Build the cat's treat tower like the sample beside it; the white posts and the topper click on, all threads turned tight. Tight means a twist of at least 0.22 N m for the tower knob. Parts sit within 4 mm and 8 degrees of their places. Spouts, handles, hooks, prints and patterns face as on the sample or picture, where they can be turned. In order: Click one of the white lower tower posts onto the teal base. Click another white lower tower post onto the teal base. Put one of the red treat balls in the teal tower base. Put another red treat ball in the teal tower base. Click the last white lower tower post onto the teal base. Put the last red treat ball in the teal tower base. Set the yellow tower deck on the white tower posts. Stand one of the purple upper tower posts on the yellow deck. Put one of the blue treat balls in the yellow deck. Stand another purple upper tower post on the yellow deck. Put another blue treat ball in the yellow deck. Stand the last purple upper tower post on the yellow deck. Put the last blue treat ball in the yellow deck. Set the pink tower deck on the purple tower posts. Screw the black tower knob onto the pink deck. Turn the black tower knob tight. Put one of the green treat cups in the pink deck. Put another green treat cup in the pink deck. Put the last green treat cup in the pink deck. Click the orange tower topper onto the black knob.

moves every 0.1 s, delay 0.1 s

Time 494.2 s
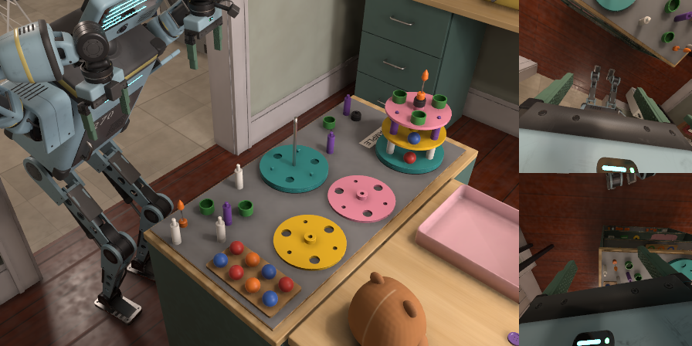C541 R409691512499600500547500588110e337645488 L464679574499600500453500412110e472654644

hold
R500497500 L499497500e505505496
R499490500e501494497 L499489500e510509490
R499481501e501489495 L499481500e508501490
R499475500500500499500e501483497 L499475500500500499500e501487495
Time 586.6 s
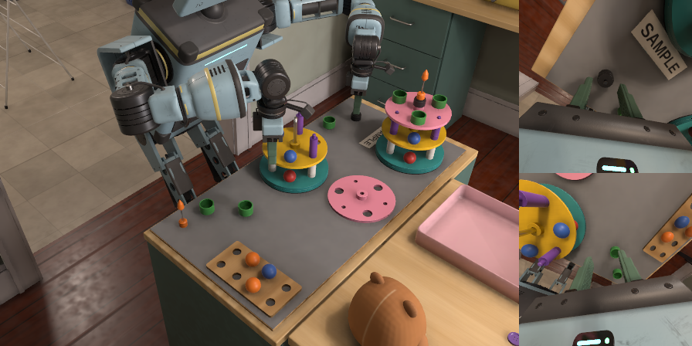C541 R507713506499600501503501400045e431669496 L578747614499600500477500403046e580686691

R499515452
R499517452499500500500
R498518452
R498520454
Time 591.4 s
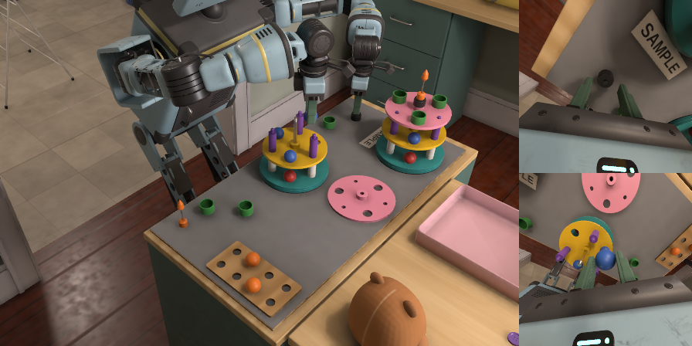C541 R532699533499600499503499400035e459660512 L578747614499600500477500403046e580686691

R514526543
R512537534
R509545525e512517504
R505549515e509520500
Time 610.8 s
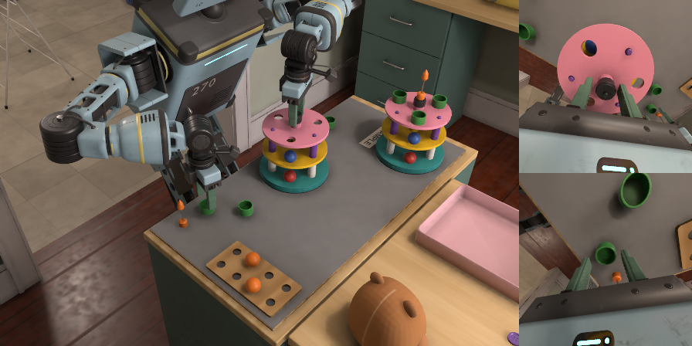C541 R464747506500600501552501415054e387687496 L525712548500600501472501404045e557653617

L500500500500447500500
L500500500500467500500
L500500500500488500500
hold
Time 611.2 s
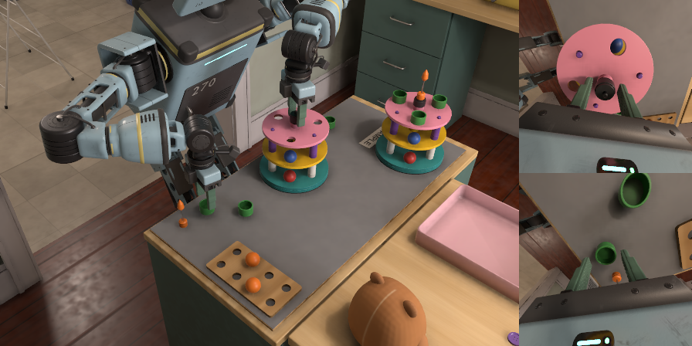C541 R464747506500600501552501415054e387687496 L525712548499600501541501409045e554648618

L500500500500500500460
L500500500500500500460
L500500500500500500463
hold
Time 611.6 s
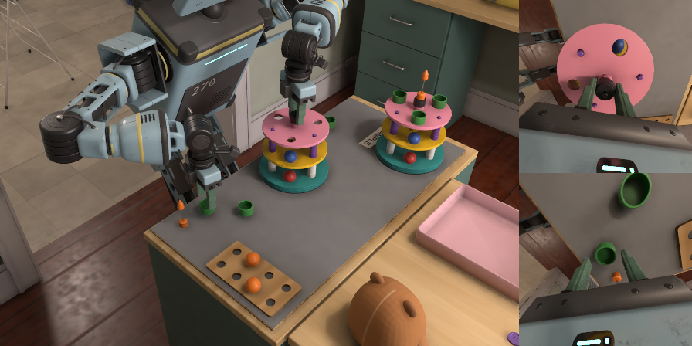C541 R464747506500600501552501415054e387687496 L525712548499600501543501410032e554648618

L500500500500504500500
L500500500500522500500
L500500500500541500500e505508499
L500500500500550500500
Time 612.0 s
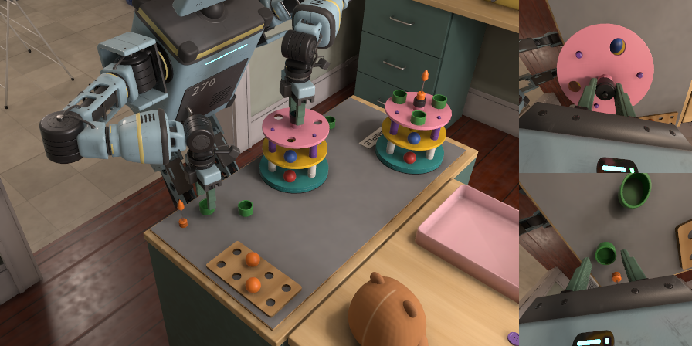C541 R464747506500600501552501415054e387687496 L525712548500600501530501405031e555649618

L500500500500552500500
L500500501500553500500e507512499
L500500501500553500500
L500500501500552500500
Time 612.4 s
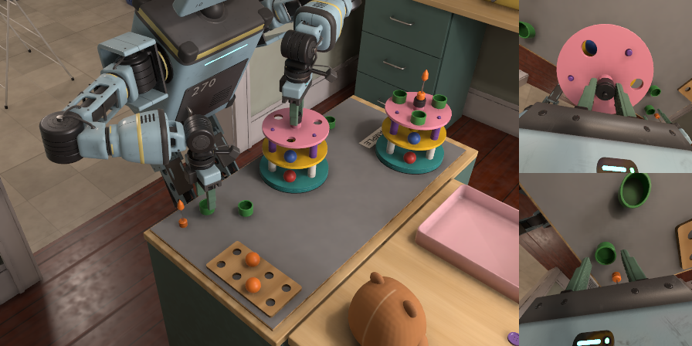C541 R464747506500600501552501415054e387687496 L525712548500600501456500410031e557654617

L500500501500552501500e505510499
L500500502500552501500
L500500502500552500500
L501500502501552500500e504510499
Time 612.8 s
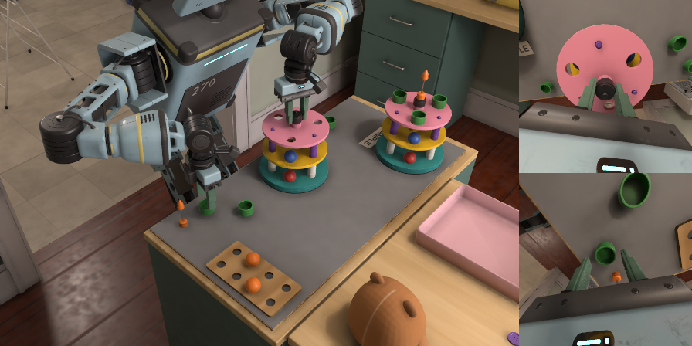C541 R463747506500600501552501415054e387687496 L525712548500600500406500467031e559659616

L501499502501553500500
L501499502501553500500
L501499502501552500500e502507499
L502499502500552500500
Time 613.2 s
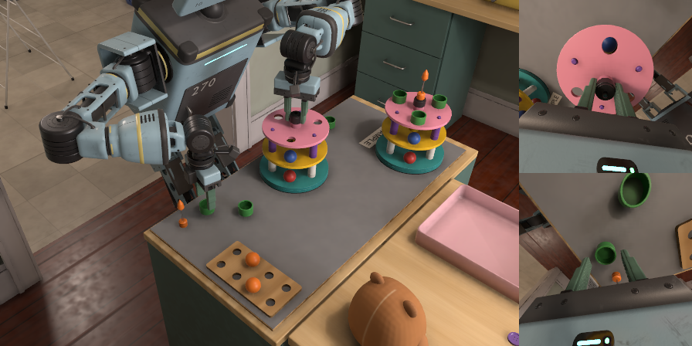C541 R463747506500600501552501415054e387687496 L524712548500600500410500543031e561664615

L502499502500552500500
L502499501501552499500e501508498
L502499501500552499500
L502499501500552500500e502506500
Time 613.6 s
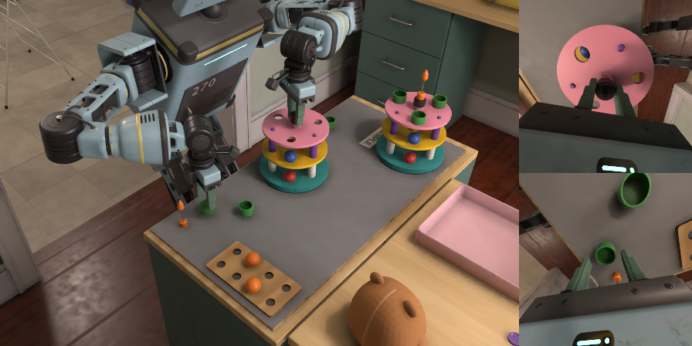C541 R464747506500600501552501415054e387687496 L524712548499600500466500594031e562668614

L502499501500552499500
L502499500500552499500
L502499500500552500500e500505498
L502499500500552500500
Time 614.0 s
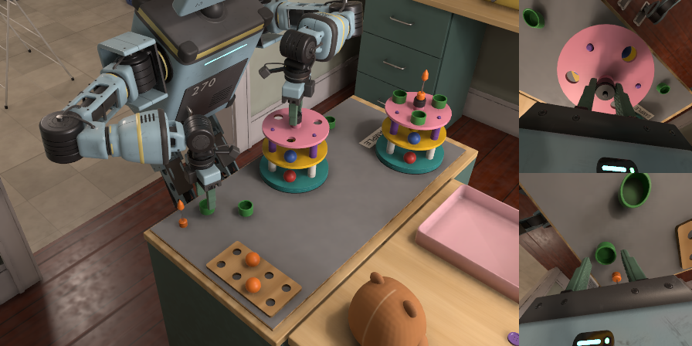C541 R464747506500600501552501415054e387687496 L524712548499600501541500591031e562671614

L502499499500552499500
L502499499500553500500e501505500
L502499499499553500500
L501499499499552500500
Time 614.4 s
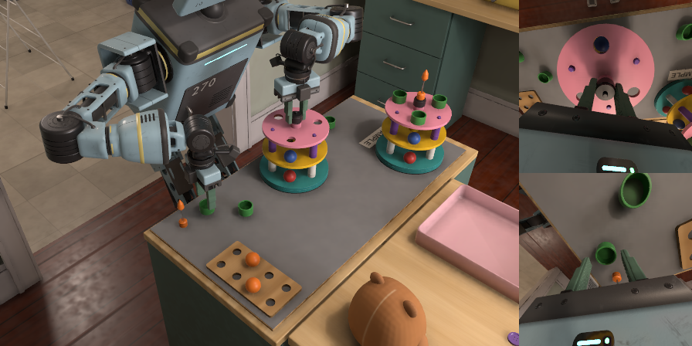C541 R464747506500600501552501415054e387687496 L525712548499600501593500536031e562674613

L501499499500548500500
L501499499500531500500e500501500
hold
hold
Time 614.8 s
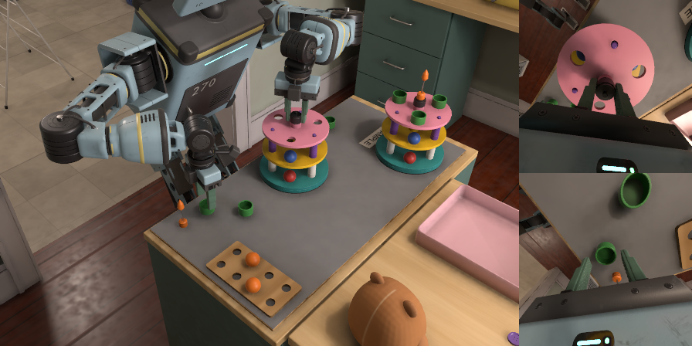C541 R464747506500600501552500415054e387687496 L525713548500600501596501472031e562676612

hold
L500499499499476500515
L500499499500453500500e500494502
L500499499500444500500
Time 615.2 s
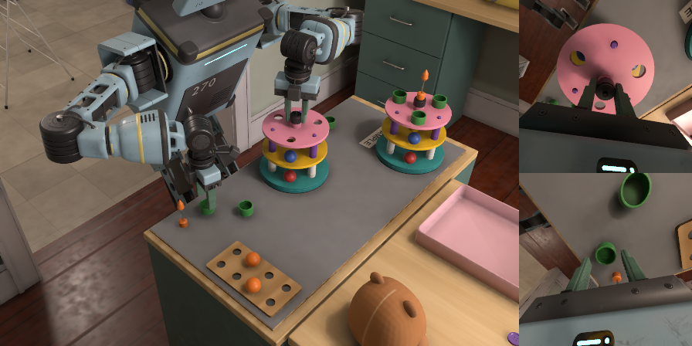C541 R464747506500600501552501415054e387687496 L525712548500600500599500483035e562675613

L500500500500444500500
L500501500500444500500e500492502
L500500500500444500500
L500500500500443500500
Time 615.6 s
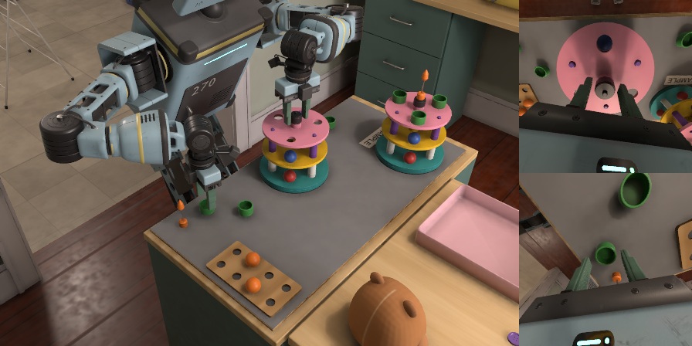C541 R464747506500600501552501415054e387687496 L525712548500600500579500561046e562673613

L500500500500443500500e499492502
L500500500500444500500
L500500500500444500500
L500500500500444500500e498490502
